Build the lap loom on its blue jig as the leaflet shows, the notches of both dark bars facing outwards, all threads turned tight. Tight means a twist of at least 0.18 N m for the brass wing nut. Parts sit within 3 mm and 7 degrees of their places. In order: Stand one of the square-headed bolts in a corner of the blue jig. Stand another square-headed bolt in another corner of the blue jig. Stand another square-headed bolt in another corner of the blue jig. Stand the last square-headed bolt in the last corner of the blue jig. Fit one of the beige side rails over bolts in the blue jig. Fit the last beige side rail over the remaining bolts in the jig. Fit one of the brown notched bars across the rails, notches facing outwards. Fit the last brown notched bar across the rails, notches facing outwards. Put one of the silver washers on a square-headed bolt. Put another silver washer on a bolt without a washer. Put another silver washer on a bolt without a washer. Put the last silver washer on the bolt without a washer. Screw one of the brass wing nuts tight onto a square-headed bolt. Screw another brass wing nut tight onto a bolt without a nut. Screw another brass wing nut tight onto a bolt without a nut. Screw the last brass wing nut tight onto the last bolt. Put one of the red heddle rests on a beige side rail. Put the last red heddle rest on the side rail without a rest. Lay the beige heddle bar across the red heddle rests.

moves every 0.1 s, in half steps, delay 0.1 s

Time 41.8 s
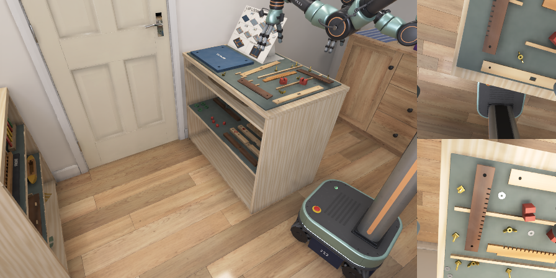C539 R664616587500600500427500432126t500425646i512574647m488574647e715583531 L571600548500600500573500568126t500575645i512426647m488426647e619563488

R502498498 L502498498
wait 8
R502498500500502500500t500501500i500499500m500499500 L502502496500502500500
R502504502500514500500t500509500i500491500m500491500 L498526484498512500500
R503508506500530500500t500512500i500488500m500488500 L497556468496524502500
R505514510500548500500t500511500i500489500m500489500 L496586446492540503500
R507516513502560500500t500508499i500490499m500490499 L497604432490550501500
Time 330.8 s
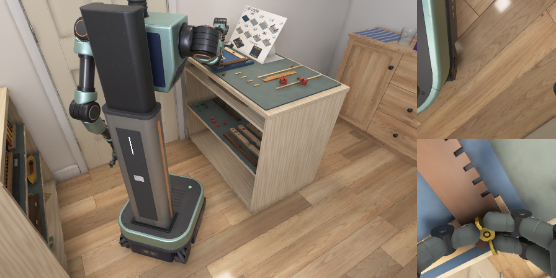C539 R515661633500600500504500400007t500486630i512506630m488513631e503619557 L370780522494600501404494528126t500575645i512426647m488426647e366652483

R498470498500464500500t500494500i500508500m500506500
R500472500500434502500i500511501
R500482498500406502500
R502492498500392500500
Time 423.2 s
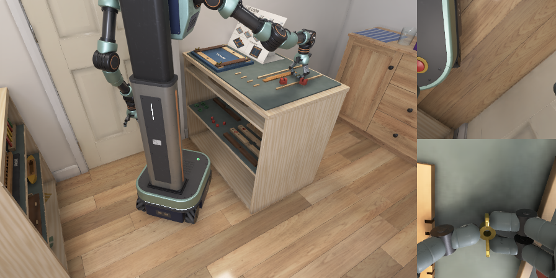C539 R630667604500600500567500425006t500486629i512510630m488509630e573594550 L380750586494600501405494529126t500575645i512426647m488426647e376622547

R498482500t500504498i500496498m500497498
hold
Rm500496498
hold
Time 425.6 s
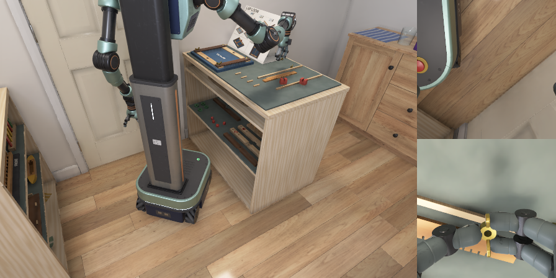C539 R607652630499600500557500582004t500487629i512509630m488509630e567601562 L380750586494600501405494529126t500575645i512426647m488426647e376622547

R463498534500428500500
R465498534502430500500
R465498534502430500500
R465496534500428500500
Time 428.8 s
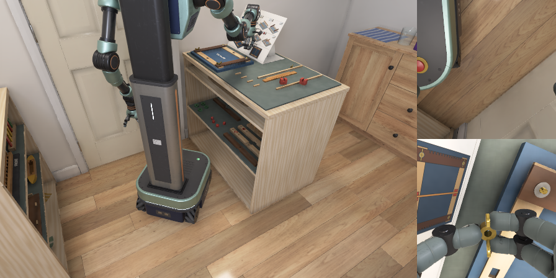C539 R565652677500600500440500420004t500487629i512509630m488509630e536603603 L380750586494600501404494528126t500575645i512426647m488426647e376622547

B527516559
B530518565
B529517563
B524514553
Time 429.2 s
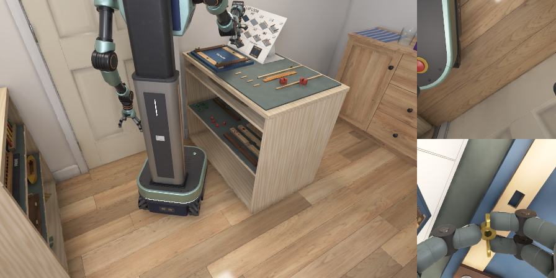C539 R540652705500600500453500412004t500487629i512509630m488509630e523603628 L371750587494600500401494513126t500575645i512426647m488426647e373622548

B517510537
B508505518
hold
hold
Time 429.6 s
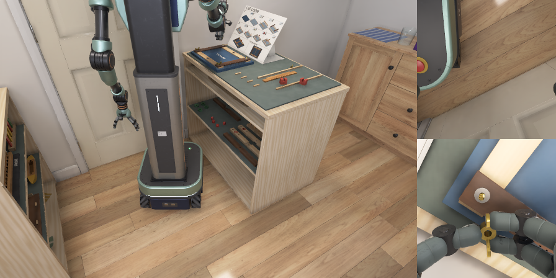C539 R519652724501600500464500407004t500487629i512509630m488509630e511603644 L364750587494600499400494502126t500575645i512426647m488426647e371622548

hold
hold
hold
hold
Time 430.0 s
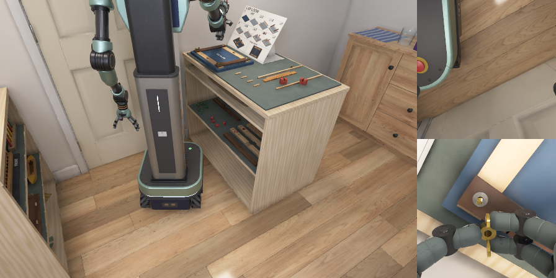C539 R520652722500600500463500407004t500487629i512509630m488509630e511603644 L365750587494600500400494502126t500575645i512426647m488426647e372622548

hold
hold
hold
hold
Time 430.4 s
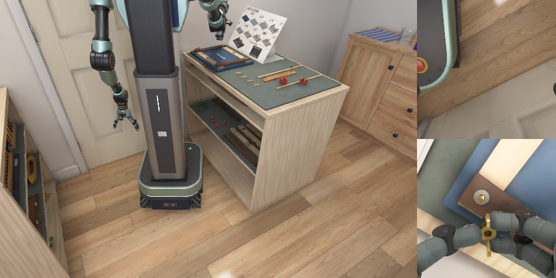C539 R520652723500600500463500407004t500487629i512509630m488509630e511603644 L365750587494600500400494502126t500575645i512426647m488426647e372622548

R514510499496500504500
R526524497495500509500t500505498i500494497m500495497
R530528495495500509500
R522526496495500507500
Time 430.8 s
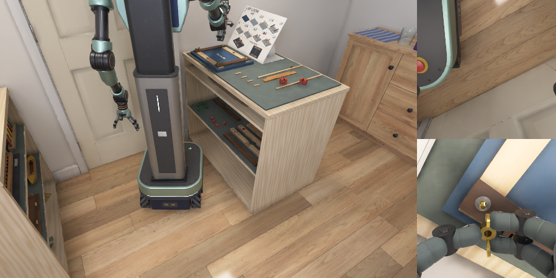C539 R522654723497600498463497407004t500487629i512509630m488509630e513601645 L365750587494600500400494502126t500575645i512426647m488426647e372622548

R512512497
hold
R498498498
hold
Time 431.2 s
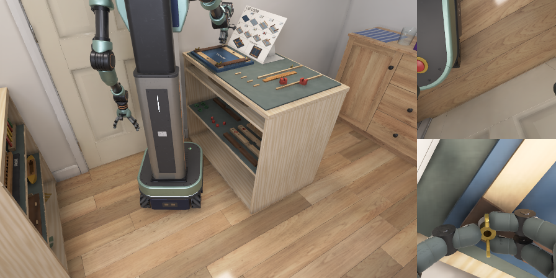C539 R525658722494600495463494407004t500487629i512509630m488508630e515599646 L365750587494600500400494502126t500575645i512426647m488426647e372622548

hold
hold
R498500498
R496500498
R496502498
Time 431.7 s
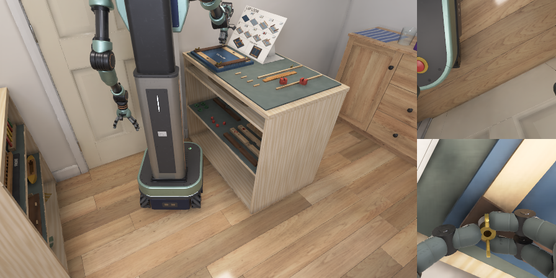C539 R525658722494600496463494407004t500487629i512509630m488508630e515599646 L365750587494600500400494502126t500575645i512426647m488426647e372622548

R496502498
R498502500
R498500500
R498500498
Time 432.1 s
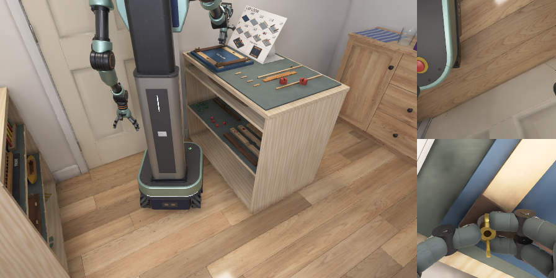C539 R524659723494600495463494407004t500487629i512509630m488508630e514599647 L365750587494600500400494502126t500575645i512426647m488426647e372622548

R498500498
R498502498502500500500
R500502498
R500504498504500498500
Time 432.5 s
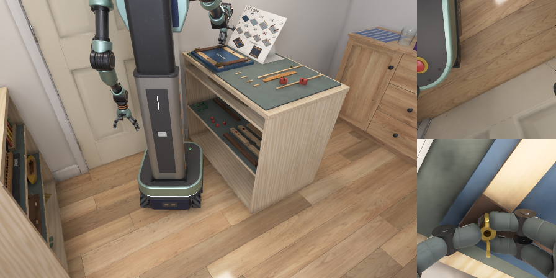C539 R524660723495600496463494407004t500487629i512509630m488508630e514599646 L365750587494600500400494502126t500575645i512426647m488426647e372622548

R502502498503500494500
R500502496505500491500
R500500498505500493500
R498502496504500496500
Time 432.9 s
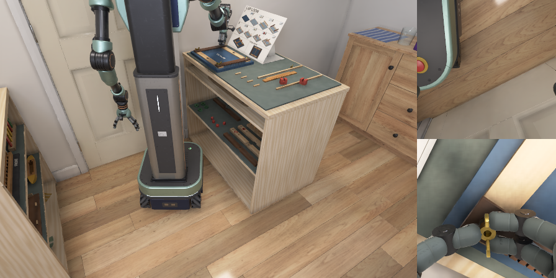C539 R524661723499600499463499407004t500487629i512509630m488508630e513601645 L365750587494600500400494502126t500575645i512426647m488426647e372622548

hold
R500498498
hold
hold
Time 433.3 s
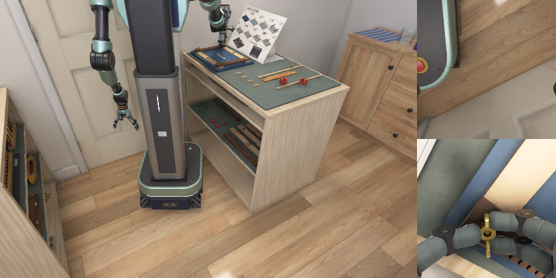C539 R524661723500600500463500407004t500487629i512509630m488508630e513603644 L365750587494600500400494502126t500575645i512426647m488426647e372622548

hold
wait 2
R502496498
hold
hold
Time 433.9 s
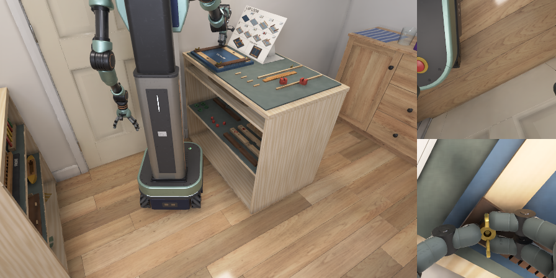C539 R524661722500600500463500407004t500487629i512509630m488508630e513603644 L365750587494600500400494502126t500575645i512426647m488426647e372622548

hold
R500498498500544500500
R500498498500586500500
R500498498500608500500
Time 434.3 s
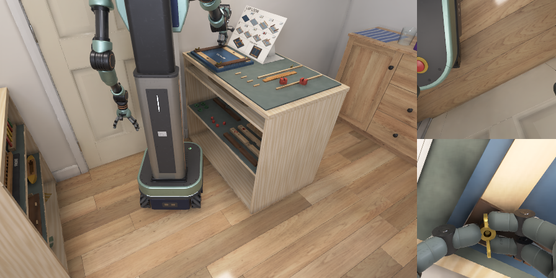C539 R524661723500600500446500416004t500487629i512508630m488509630e513603644 L365750587494600500400494502126t500575645i512426647m488426647e372622548

R500498498500610500500
R502496498500612500500
R502496496500610500500
R500498496500610498500
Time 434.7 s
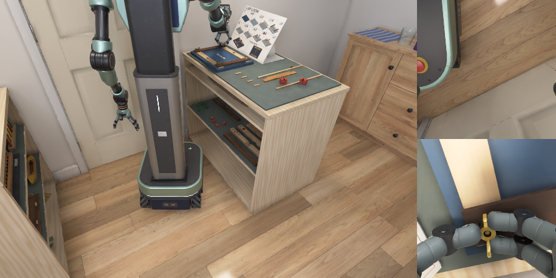C539 R524661722500600500403500477004t500487630i512508630m488509630e513603644 L365750587494600500400494502126t500575645i512426647m488426647e372622548

R500498496500612498500
R500498496500612500500t500505497i500497498m500496498
R500498498502610500500t500504498
R500498498500610500500
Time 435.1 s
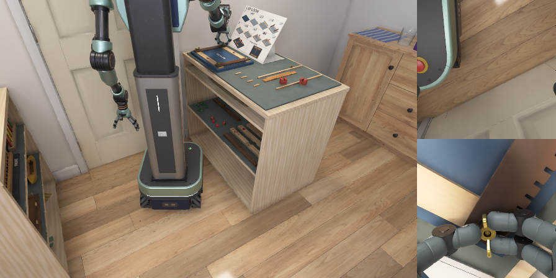C539 R524661722500600500415500553004t500487630i512508630m488509630e513603644 L365750587494600500400494502126t500575645i512426647m488426647e372622548

R500498498500610500500
R500498498500612500500i500498499
R500498498500612500500
R500496498500612500500
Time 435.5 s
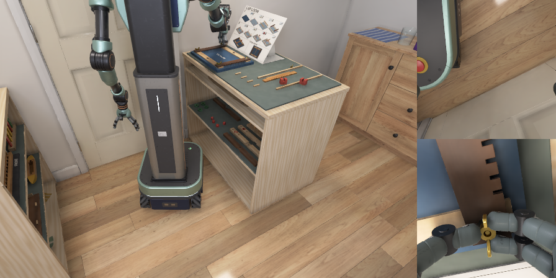C539 R524661722500600499477501597005t500487630i512508630m488509630e513603644 L365750587494600500400494502126t500575645i512426647m488426647e372622548

R500498498502612500500
R500498498502612500500
R500498498500612500500
R500498498500610500500
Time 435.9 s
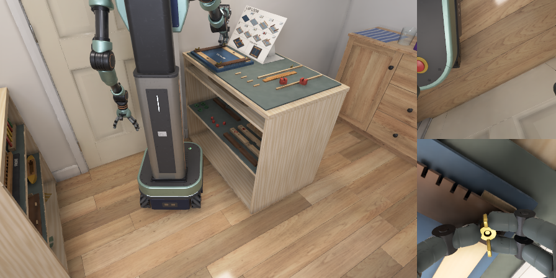C539 R524661722500600500553500585005t500487630i512508630m488509630e513603643 L365750587494600500400494502126t500575645i512426647m488426647e372622548

R500498498500612500500
R500498498500610500500
R500498498500612500500
R500498498500610500500
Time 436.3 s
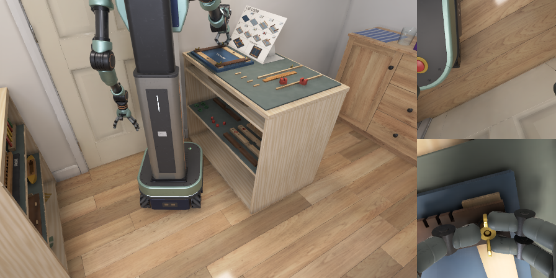C539 R524661722500600500597500523005t500487630i512508630m488509630e513603644 L365750587494600500400494502126t500575645i512426647m488426647e372622548

R500498498500610500500
R502498498500612500500
R502498498500610500500
R502498498500612500500
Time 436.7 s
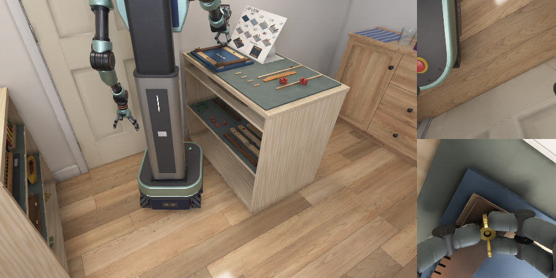C539 R524661722499600500585500448005t500487630i512508630m488509630e513603644 L365750587494600500400494502126t500575645i512426647m488426647e372622548

R502498498500610498500
R502498498500612498500
R500498498500604500500
R500498498500570500500t500505497i500497498m500495497
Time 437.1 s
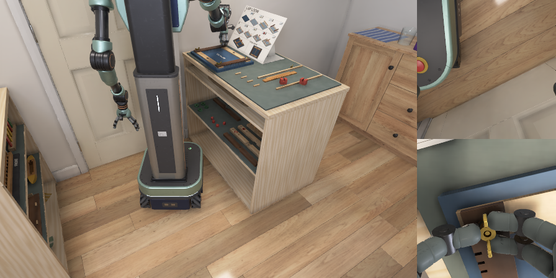C539 R524661722500600500525500403005t500487630i512508630m488509630e513603644 L365750587494600500400494502126t500575645i512426647m488426647e372622548

Rt500504498i500498499m500496498
hold
hold
R500496498502496500500t500502499i500499499m500498499
R500494498502494500500t500500499i500499500m500499500
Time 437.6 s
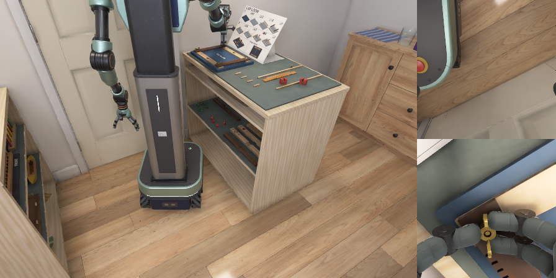C539 R524661722500600500503500400005t500487629i512508630m488509630e513603644 L365750587494600500400494502126t500575645i512426647m488426647e372622548

R502492498502490500500t500498500i500501500m500501500
R502488498500488500500t500497500i500503500m500503500
R500478496500478500500t500497500i500504500m500504500
R500470496500464502500t500493500i500509500m500509500
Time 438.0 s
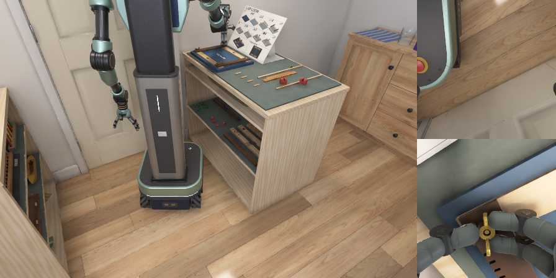C539 R524660722500600500510500400008t500485630i512510631m488510631e513603643 L365750587494600500400494502126t500575645i512426647m488426647e372622548

R500474498500434502500t500495500i500508500
R502482498500406500500t500497500
R500490500500390500500i500503500
R500494500500384500500
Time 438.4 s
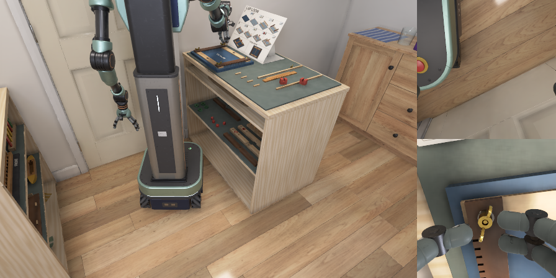C539 R524656722499600500551501414022t500479630i512518631m488518631e514603643 L365750587494600500400494502126t500575645i512426647m488426647e372622548

R500496500500378500500
R500498498500378500500
R498498498500380500500
R498498500500378500500
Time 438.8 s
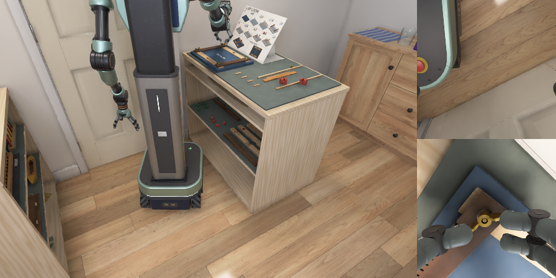C539 R525655723499600500598501480023t500479630i512519631m488519631e514602644 L365750587494600500400494502126t500575645i512426647m488426647e372622548

R498498500500378500500
R498498498500378500500
R498498496500382500500
R498498496500378502500
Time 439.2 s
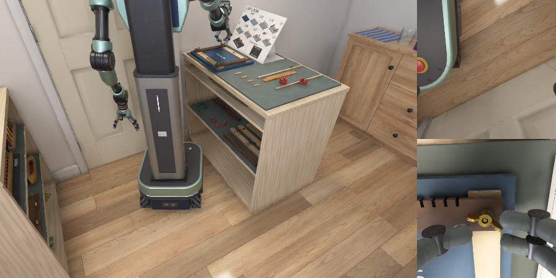C539 R524655723500600499580501560023t500479630i512519631m488519631e513602645 L365750587494600500400494502126t500575645i512426647m488426647e372622548

R498498498500380502500
R500498498500380500500
R500498498500378500500
R498498496500380500500
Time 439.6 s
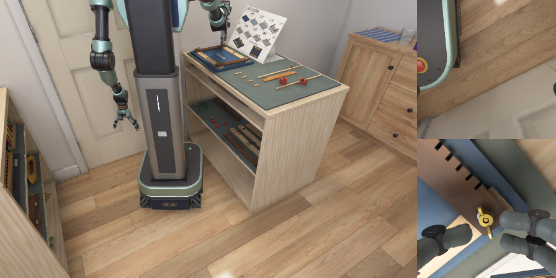C539 R524655723500600499507501600023t500479630i512519631m488519631e513602644 L365750587494600500400494502126t500575645i512426647m488426647e372622548

R498498496500376500500
R500498496500378500500
R500498496500378500500
R500498496500378500500
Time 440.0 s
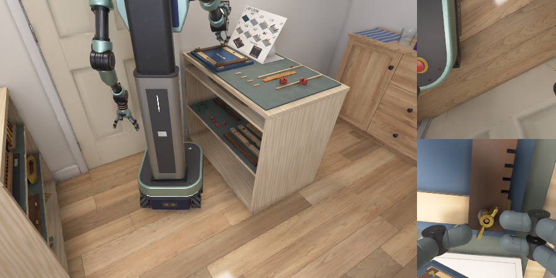C539 R524655722501600499430501571023t500479630i512519631m488519631e513602644 L365750587494600500400494502126t500575645i512426647m488426647e372622548

R500498496500378500500
R500496498500378500500
R502498498500380500500
R502498498500380500500
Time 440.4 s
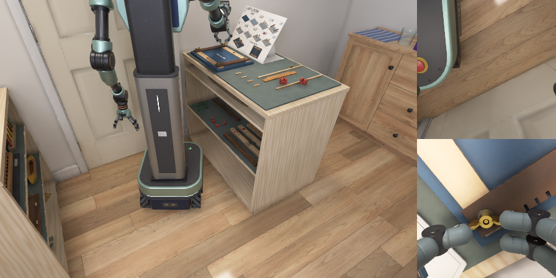C539 R524655722501600500400501493023t500479630i512519631m488519631e513603643 L365750587494600500400494502126t500575645i512426647m488426647e372622548

R502498498500378500500
R502498498500384500500
R502508498500400500500
R500520498500424500500
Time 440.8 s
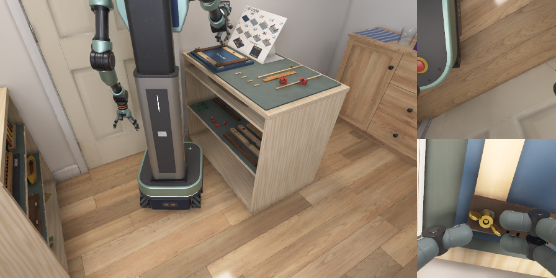C539 R524655722500600500438501421023t500479630i512519631m488519631e514603643 L365750587494600500400494502126t500575645i512426647m488426647e372622548

R500524498500454500500
R500522498500478500500
R500512498
R500506498
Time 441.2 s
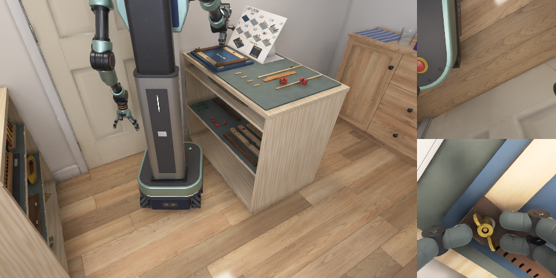C539 R524660722500600500472500404023t500479630i512519631m488519631e513603643 L365750587494600500400494502126t500575645i512426647m488426647e372622548

hold
hold
hold
R500498498500502500500t500507500i500495500m500495500
hold
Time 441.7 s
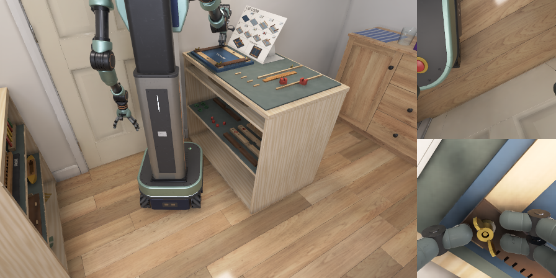C539 R524661722500600500472500404023t500479630i512519631m488519631e513603643 L365750587494600500400494502126t500575645i512426647m488426647e372622548

R500498498500504500500i500495500m500495500
R498498498500508500500t500503500i500495500m500495500
R498498498500520500500t500498500i500495500m500495500
R498498496500534500500i500495500m500498500
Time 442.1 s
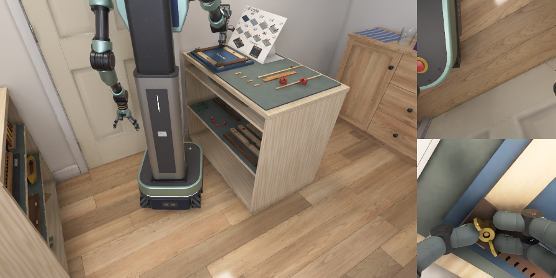C539 R524661722500600500467500405011t500485630i512513631m488514631e513603643 L365750587494600500400494502126t500575645i512426647m488426647e372622548

R500498496502562500500i500495500m500500499
R498498498502590500500t500499499i500495500
R498498500500606500500i500495500
R498498500500612500500t500504498i500499499m500497499
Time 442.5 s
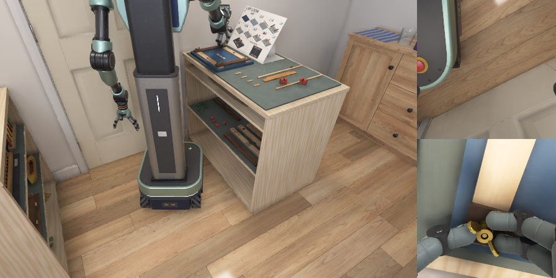C539 R524661722500600501426501432011t500483630i512507631m488514631e513604642 L365750587494600500400494502126t500575645i512426647m488426647e371622548

R498498500500608500500t500506498i500499498m500494498
R498498500500608500500t500508497i500498497m500493497
R498498500500610500500m500493497
R498498500500608500500t500505498i500498499
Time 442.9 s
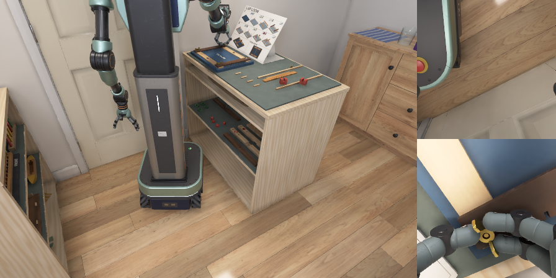C539 R524661722501600500400501503005t500486629i512505629m488513631e513603643 L365750587494600500400494502126t500575645i512426647m488426647e371622548

R498498500500610500500t500502500i500500501m500495499
R500496500500608500500t500501500
R500498500500610500500t500502499m500495498
R500498500500612500500t500503498
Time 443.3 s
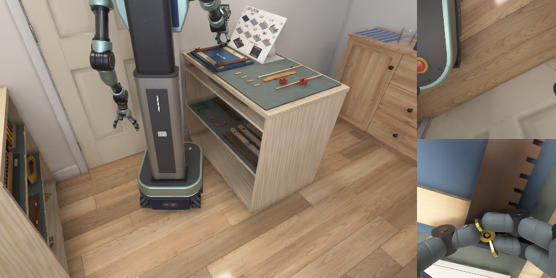C539 R524661722500600499430501572005t500487629i512505629m488512631e513603644 L365750587494600500400494502126t500575645i512426647m488426647e372622548

R502498500500610500500t500502499i500501500m500496498
R502498500500608500500
R502498500500612500500
R502498500500610500500
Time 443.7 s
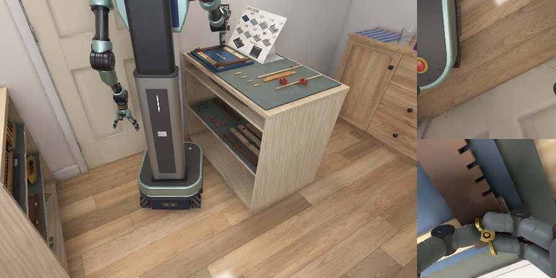C539 R524661723500600499500501600005t500486629i512505629m488512631e513602644 L365750587494600500400494502126t500575645i512426647m488426647e372622548

R502498500500610500500
R504498498500610500500
R504498498500612498500
R504500496500610498500
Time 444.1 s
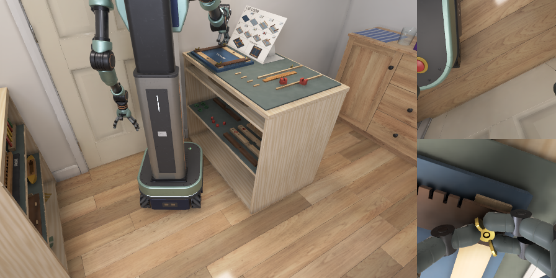C539 R524661723499600499570501571005t500486629i512506629m488512631e513602645 L365750587494600500400494502126t500575645i512426647m488426647e372622548

R502498496500608500500t500503499i500499500
R502498496500610500500t500503498m500495497
R502498496500610500500t500504498i500498499
R502500496500610500500m500494497
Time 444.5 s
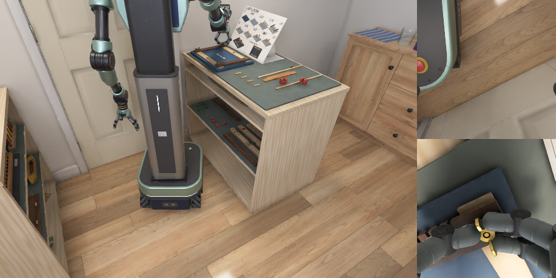C539 R524661723499600499600501502005t500487629i512505629m488512631e513602644 L365750587494600500400494502126t500575645i512426647m488426647e372622548

R502498496500610500500t500505498i500498499
R502498496500608500500m500494497
R500498496500610498500t500506497i500497499m500493496
R500498496500610498500
